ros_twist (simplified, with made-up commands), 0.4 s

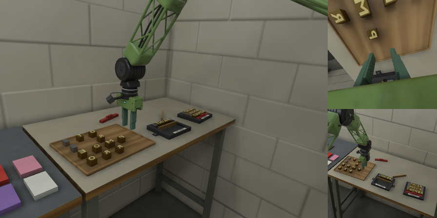R 987 32 54, 1 0 -100, 100 1 1, 40. Base. Camera 370 531 395, 62 -72 -30, -74 -67 8

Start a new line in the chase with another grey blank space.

twist: {linear: {x: 0.036, y: 0.227, z: -0.008}, angular: {x: -0.01, y: 0.00, z: 0.02}}
gripper: {position: 0.040}
cmd_vel: {linear: {x: 0.000, y: 0.000}, angular: {z: 0.000}}
